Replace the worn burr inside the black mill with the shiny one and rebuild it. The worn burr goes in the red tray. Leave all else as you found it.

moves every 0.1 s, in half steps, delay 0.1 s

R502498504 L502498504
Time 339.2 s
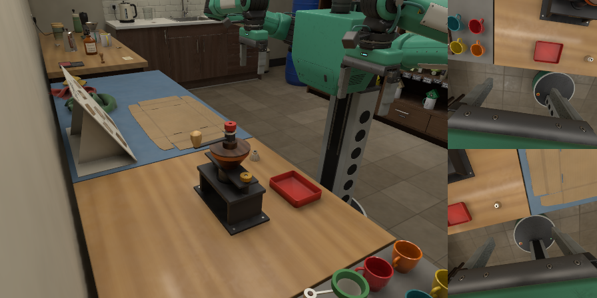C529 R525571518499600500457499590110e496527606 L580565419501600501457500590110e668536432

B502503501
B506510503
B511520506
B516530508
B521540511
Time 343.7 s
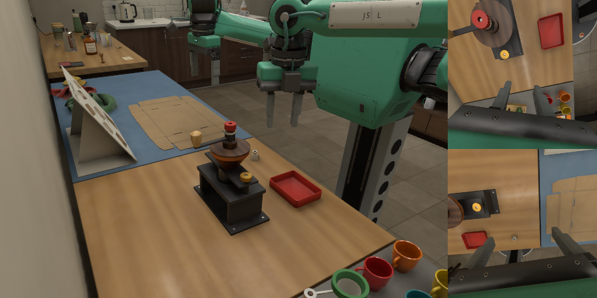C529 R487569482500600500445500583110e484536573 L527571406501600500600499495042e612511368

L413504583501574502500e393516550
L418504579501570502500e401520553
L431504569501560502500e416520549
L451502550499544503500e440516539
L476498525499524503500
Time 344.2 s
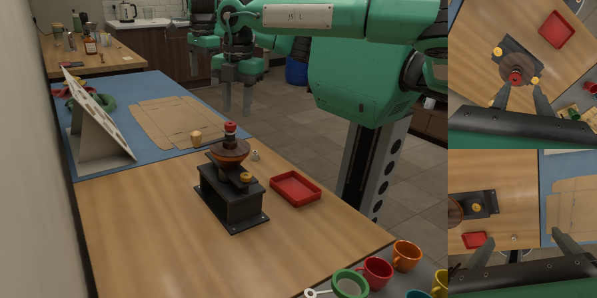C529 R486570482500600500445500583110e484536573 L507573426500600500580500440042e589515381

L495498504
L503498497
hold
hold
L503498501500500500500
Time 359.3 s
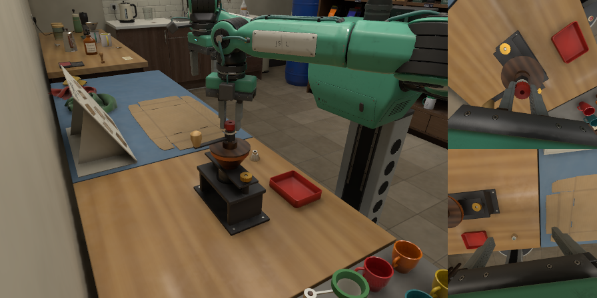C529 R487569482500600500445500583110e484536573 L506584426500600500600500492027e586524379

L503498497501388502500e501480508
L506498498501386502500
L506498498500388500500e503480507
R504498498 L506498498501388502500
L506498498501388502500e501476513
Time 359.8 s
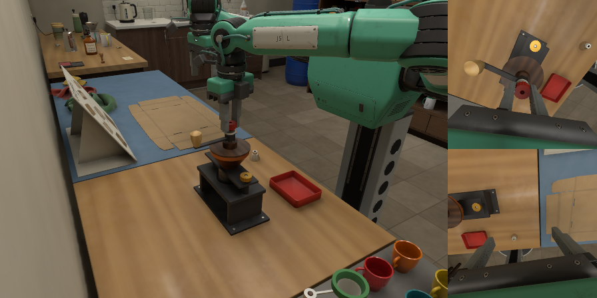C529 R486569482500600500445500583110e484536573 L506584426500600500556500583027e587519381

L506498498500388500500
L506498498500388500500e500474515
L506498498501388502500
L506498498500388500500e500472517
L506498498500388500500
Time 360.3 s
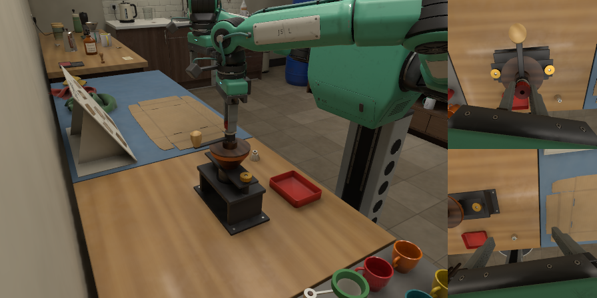C529 R486569482500600500445500583110e484536573 L506584426501600500456500590027e588511385

L506498500499386503500e500472522
L504498500500388500500e499470524
L504498500500388500500
L504498500499390503500e500470526
L504498500500388500500e499468530
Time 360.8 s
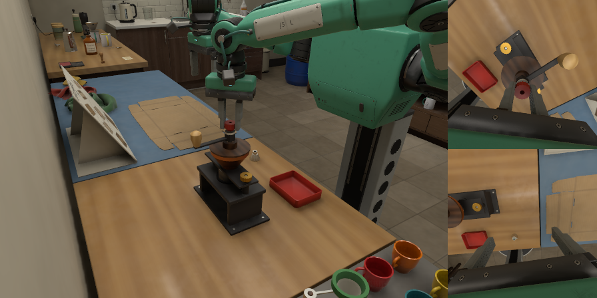C529 R487569482500600500445500583110e484536573 L506584426501600500400501506027e589502391

L504498500500394500500
L504498500499434503500
L504498500500476500500
hold
hold
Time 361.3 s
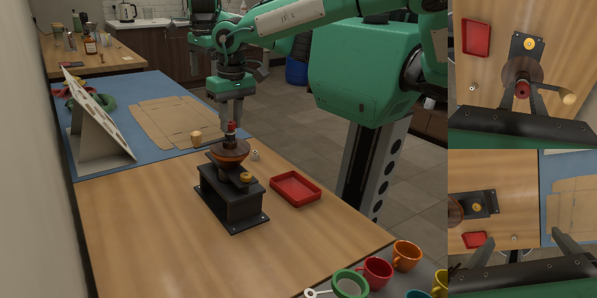C529 R487569482500600500445500583110e484536573 L506584426501600500415501447027e589498394

L504498500500500500515
hold
hold
L502498499
L502500499500510500500
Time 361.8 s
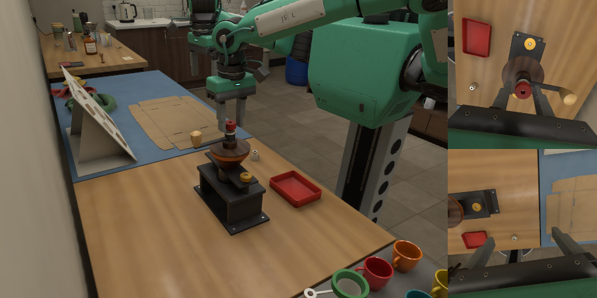C529 R487569482500600500445500583110e484536573 L506583426501600500415501447042e589498394

L502500499500550500500e495516489
L502498499501594502500
L502498499500614500500e495538472
L504498498498618501500
L504498498500618500500e494538474
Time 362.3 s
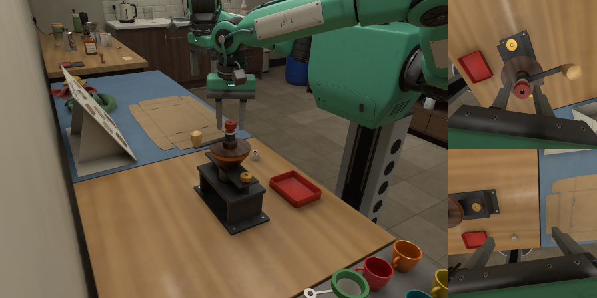C529 R487569482500600500445500583110e484536573 L506584426500600500403500525042e588505389

L504500500500618500500
L503498501500620500500e492536481
L502498499500618500500
L502498499498618501500e492532486
L504500498498618501500
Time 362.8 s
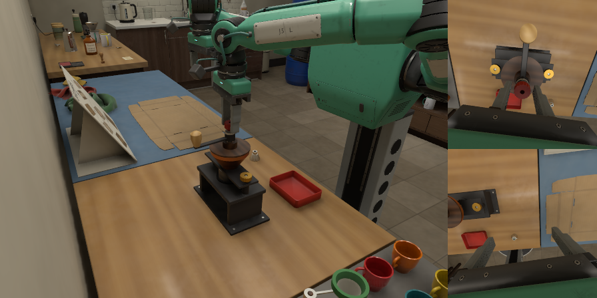C529 R487569482500600500445500583110e484536573 L506584426500600500480500598042e588514383

L504498500500618500500e493530488
L504500500499618498500
L502498499498620501500e493528492
L502500499500618500500
L504498500500618500500e493528492
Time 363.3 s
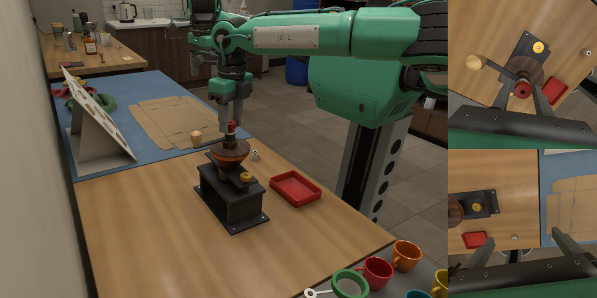C529 R487569482500600500445500583110e484536573 L506584426500600500580500561042e587522380

L503498501498618501500
L502498499498620501500e494524496
L504500498500618500500
L504498498500618500500e494522496
L503498501500620500500
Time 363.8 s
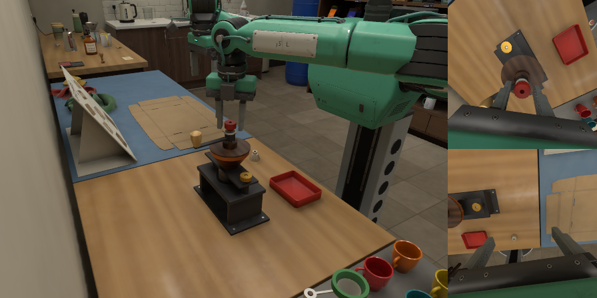C529 R487569482500600500445500583110e484536573 L506584426500600500589500455042e586528378

L503498501498620501500e493520499
L503500501498618501500
L504498500500620500500e495518498
L504498498500614500500
L502498499500582500500
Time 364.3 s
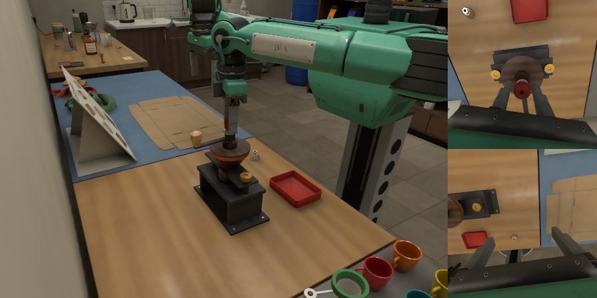C529 R487569482500600500445500583110e484536573 L506584426500600500500500400042e585533377

L503498501500548500460
L503498501500522500460
L504498500500506500462
L504498498
L504498498500492500500
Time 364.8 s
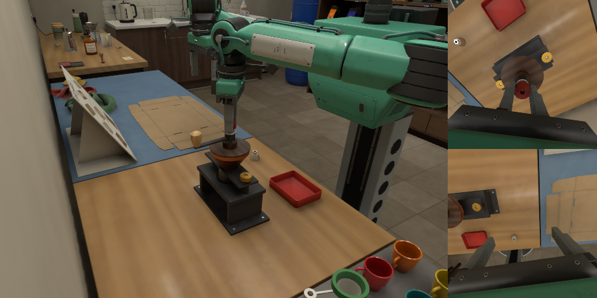C529 R487569482500600500445500583110e484536573 L506584426500600500477500403027e585534376

L504498498500452500500e500488504
L504498498500410500500
L504498498500392500500e502486504
L504498498501388502500
L504498498501386502500e500486504
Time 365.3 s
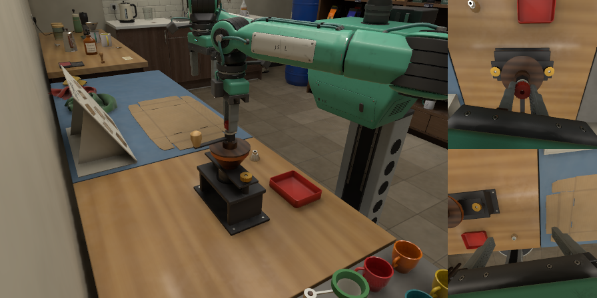C529 R487569482500600500445500583110e484536573 L506584426500600500551500414027e585530377

L504498498500388500500e500482506
L504498498501386502500
L504498498501388502500e502482506
L504498498501388502500
L504498498501388502500e502482506
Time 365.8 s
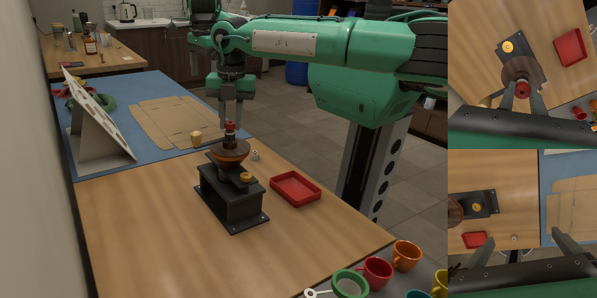C529 R487569482500600500445500583110e484536573 L506584426500600500600500502027e586525378

L504498498501388502500
L504498498501388502500e501478508
L504498498501388502500
L504498498501386502500e502476510
L504498498501388502500
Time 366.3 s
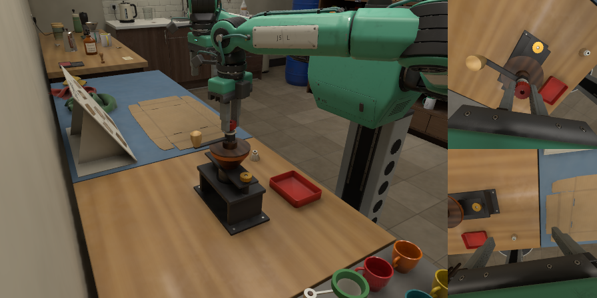C529 R487569482500600500445500583110e484536573 L506583426501600500547500588027e587519381

L504498498501388502500e501476513
L504498498501388502500
L504498498501388502500e500472517
L504498498501386502500
L504498498501388502500
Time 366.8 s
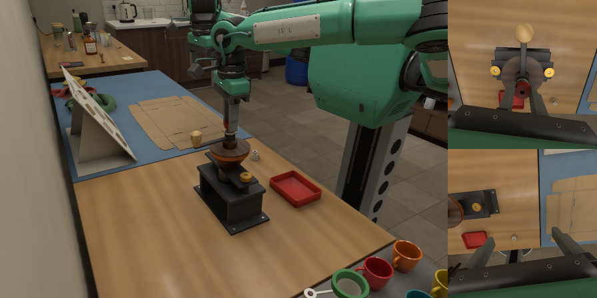C529 R487569482500600500445500583110e484536573 L506583426501600500446500584027e588511384

L504498500501388502500e499472520
L504498500500388500500
L504498500500388500500e499470524
L504498500501388502500
L504498500498388501500e499468530
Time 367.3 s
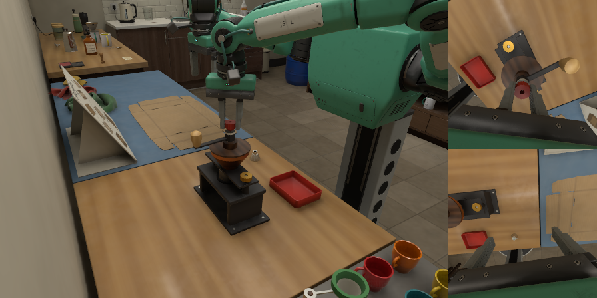C529 R487569482500600500445500583110e484536573 L506583426500600500400500495027e589503390

L504498500500394500500
L503498501500434500500
L504498500498478501500
hold
hold
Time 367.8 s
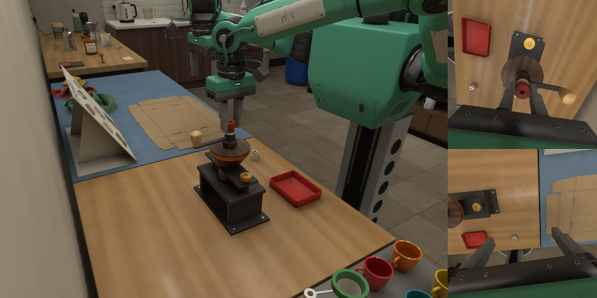C529 R486569482500600500445500583110e484536573 L506583426500600500416501447027e589499394

L503498501500502500515
hold
hold
hold
L502500499498508501500
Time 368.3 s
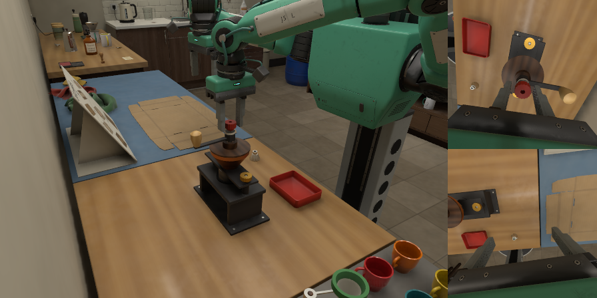C529 R487569482500600500445500583110e484536573 L506583426501600500415501447042e589499394

L504500498498548501500e496514491
L504498498500594500500
L504498498500616500500e494538470
L504498498500618500500
L504498498500618500500e495536476
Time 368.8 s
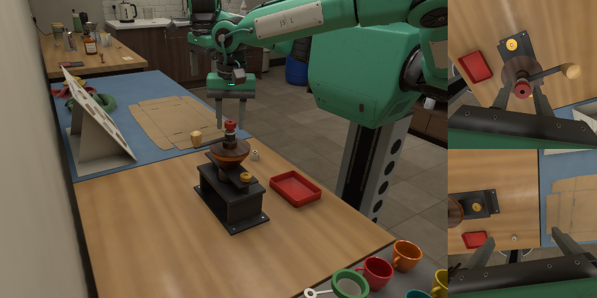C529 R487569482500600500445500583110e484536573 L506583426500600500403500525042e588505388

L502500499500618500500
L503498501500618500500e492536481
L504498498500618500500
L502498499498618501500e492532486
L502500499498618501500
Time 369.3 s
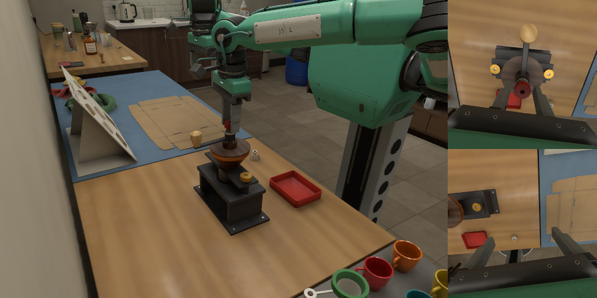C529 R487569482500600500445500583110e484536573 L506583426500600500480500598042e588514383

L504498500499620498500e494530490
L504500500499620498500
L503498501500620500500e493528492
L502498499500618500500
L502498499498620501500e494526491
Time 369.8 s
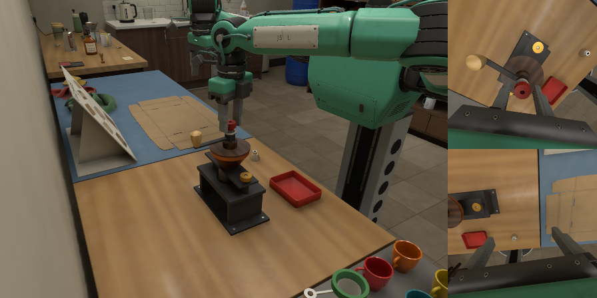C529 R487569482500600500445500583110e484536573 L506583426500600500580500560042e587522380

L504500498498618501500
L504498500500618500500e495526493
L504498500500618500500
L502498499500618500500e493520499
L503498501500620500500
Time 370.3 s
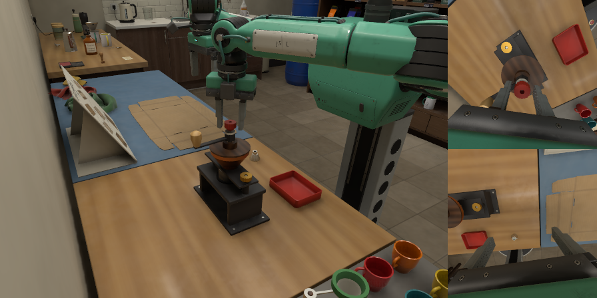C529 R487569482500600500445500583110e484536573 L506583426500600500589500455042e586528378

L503498501498618501500e495520498
L504500498498620501500
L504498500500620500500e495518498
L503498501500612500500
L502498499500582500500
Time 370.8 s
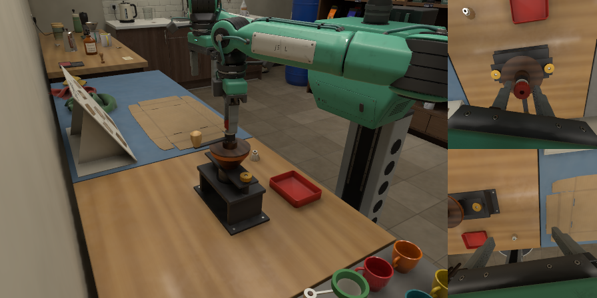C529 R487569482500600500445500583110e484536573 L506583426500600500500500400042e585533377

L502500499500548500460
L502498499500522500460
L504498500500506500460
hold
L504498498500492500500
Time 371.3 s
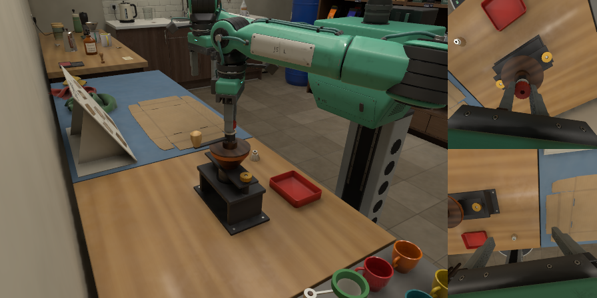C529 R486569482500600500445500583110e484536573 L506583426500600500477500403027e585534376

L504498498500452500500e500488504
L504498498500408500500
L504498498500386500500e502484504
L504498498500382500500
L504498498501384502500e500486504
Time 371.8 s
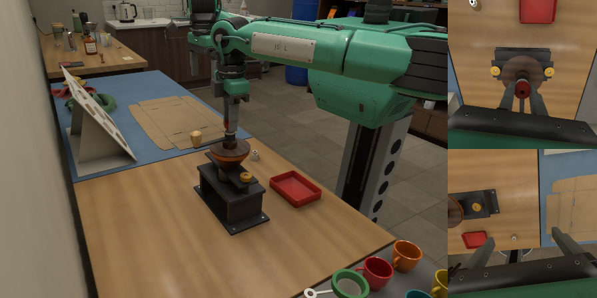C529 R487569482500600500445500583110e484536573 L506583426500600500553500415027e585530377

L504498498501384502500
L504498498500384500500e502482506
L503498501501386502500
L503498501501384502500e501478508
L502498499501386502500
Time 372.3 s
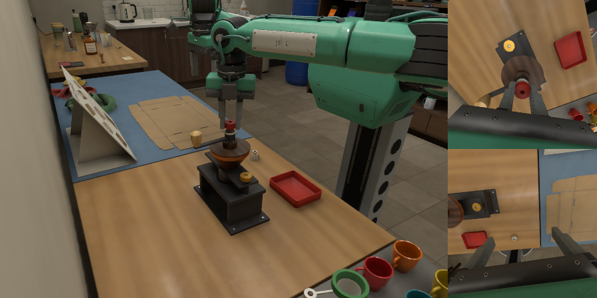C529 R487569482500600500445500583110e484536573 L506583426500600500600500508027e586525379

L502498499501384502500e501480508
L502498499501384502500
L502498499501386502500e502476510
L502498499501386502500
L502498499501386502500e500478511
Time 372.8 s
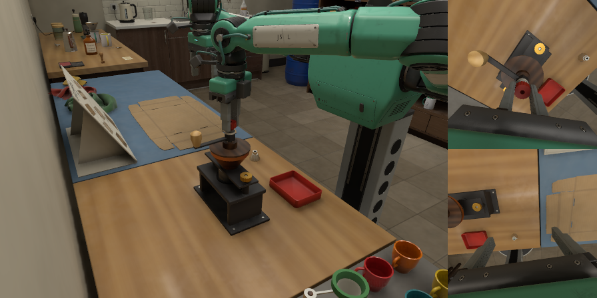C529 R487569482500600500445500583110e484536573 L506583426501600500539500592027e587518381

L502498499501386502500
L502498499501384502500e500474515
L502498499501384502500
L502498499501384502500e500472517
L502498499501384502500
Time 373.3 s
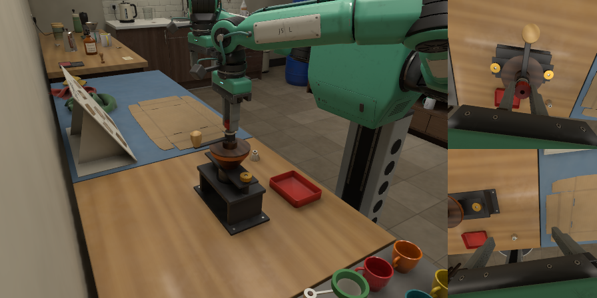C529 R487569482500600500445500583110e484536573 L506583426501600500437500578027e588511385

L503498501498384501500e500470522
L503496501500390500500
L504492500501434502500
L504488498501476502500
L504490498
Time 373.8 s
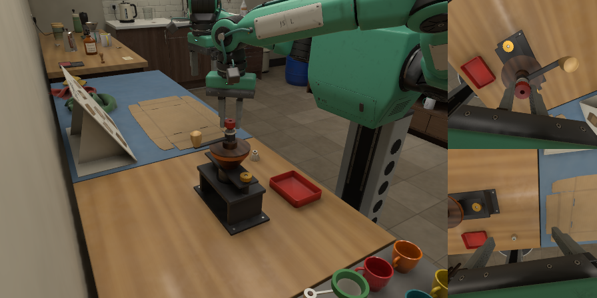C529 R487569482500600500445500583110e484536573 L506582426500600500401500515027e589505388

hold
hold
L503490501e497496508
L504480500
L514464497500502500500
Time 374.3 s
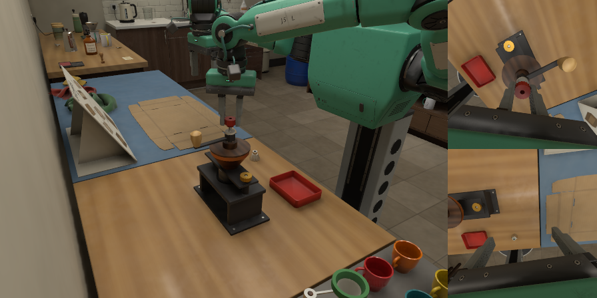C529 R487569482500600500445500583110e484536573 L506580426500600500401500515027e589503389

R505498496500504500460 L529460491500504500500
R513500473500528500460 L555486480500504500500
R522504443501558502460 L577526473500506500500e552500457
R531506416503584501500 L586562467500506500500e552510453
R536506403503600501460 L582582469500506500500e543522452
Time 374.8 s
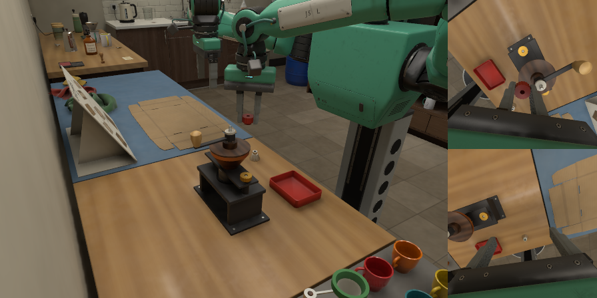C529 R490570471500600501481499598080e483534562 L521582421500600500402500520027e602502380

R537508399503608501460 L579592472499508498500e536532455
R537508401503610501472 L576592476500508500500e533534459
R537508401502610499500 L575592476500506500500
R540508402502608499500 L575592476500506500500e533562448
R539510400502610499500 L575594476500508500500e539584441
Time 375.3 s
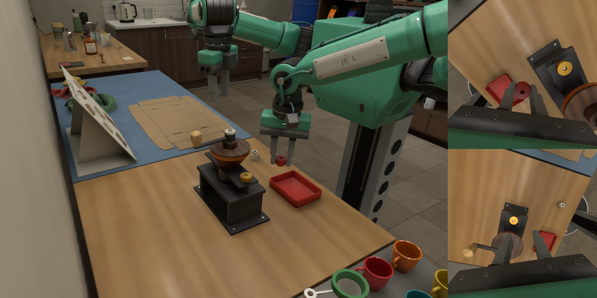C529 R500573444502600504574496567038e486527534 L541608414500600500403500526027e612512368

R536510403502608499500 L576594474500508500500e542590444
R529516423502594499500 L574594474500506500500e548596448
R521518451500572500500 L571590478500506500500e549590456
R509512479500540500500 L560576482500506500500e544582469
R502502499 L543552489e535560479
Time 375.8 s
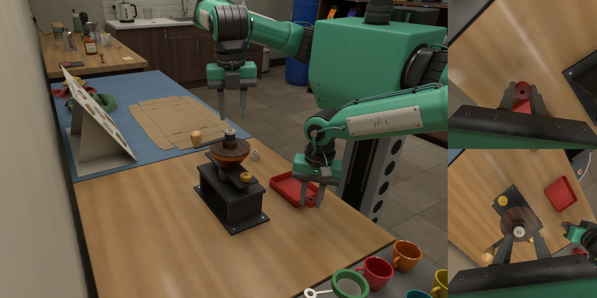C529 R507577425504600503600496499038e492525517 L560632407500600501405500532027e626536355

R500500504498502501500 L524528497499502498500e519534488
L508508499
hold
hold
R502498504
hold
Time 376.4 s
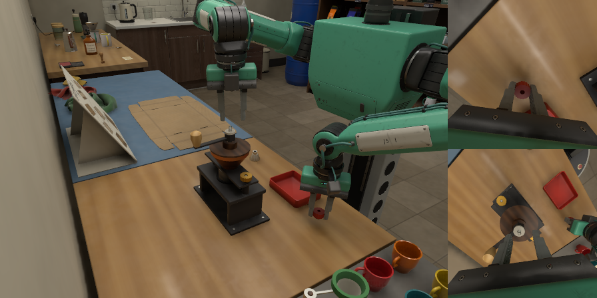C529 R507578426504600503600496498038e492525518 L563636406500600500406500533027e628540353

R500496506 L500496504
hold
R500498506 L500498504
hold
hold
hold
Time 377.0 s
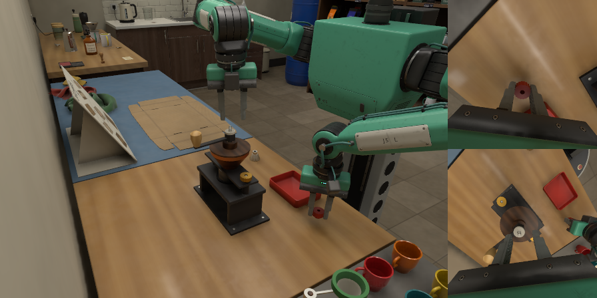C529 R507577426504600502600496498038e492525518 L563636406500600500406500533027e628540354

R496512500
R490528497 L501502502
R493536499 L499520503
R498534501 L499534503
R501522502 L501526502
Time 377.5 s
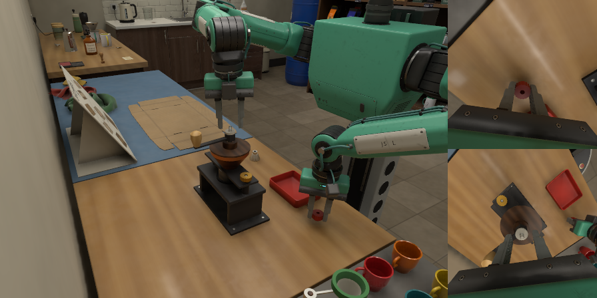C529 R505585425504600503600496498038e491529517 L563641406501600500406501533027e626542354

R502510504500500500462 L502512504500500500515
hold
hold
hold
L501494502
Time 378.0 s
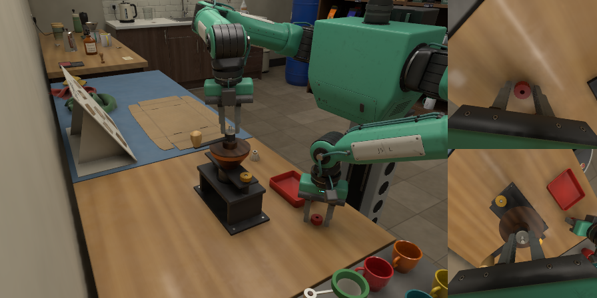C529 R505586425504600503600496498024e491530517 L563642406501600500406501533042e626543354

L499470503500502500500
R502494504 L491440506500506500500e502468506
R502474504 L468416513500514500500e489454509
R502454506 L448404521500524500500e468452517
R502446514498506501500 L435400526502528499500e455454522
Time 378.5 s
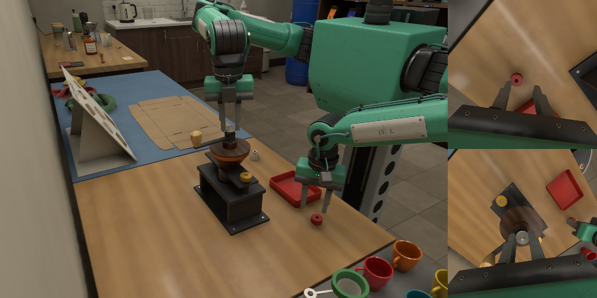C529 R505581425504600503600496498024e491527518 L557626408501600501410500543042e624534356

R504458531501512502500 L430404530502528499500e450458527
R508498557501518502500 L428404529502528499500e447460530
R512546582498522501500 L428404529502528499500
R511576591498524501500e470524579 L428404529502528499500
R513592590500524500500e475526573 L430406529499528498500
